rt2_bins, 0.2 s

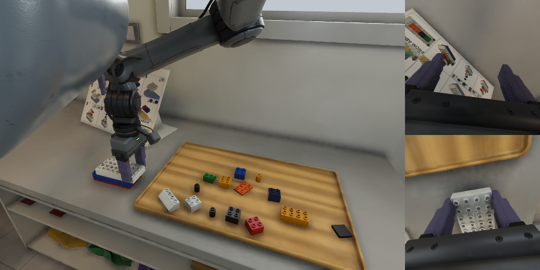R 384 -63 48, 0 0 -100, -91 41 0, 62. L 632 113 209, 0 0 -100, 0 100 0, 94. Base. Camera -158 -197 451, 87 -10 -47, -11 -99 2

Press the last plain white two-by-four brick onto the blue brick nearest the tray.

0 128 128 128 128 128 128 45 128 128 128 128 128 128 0 128 128 128
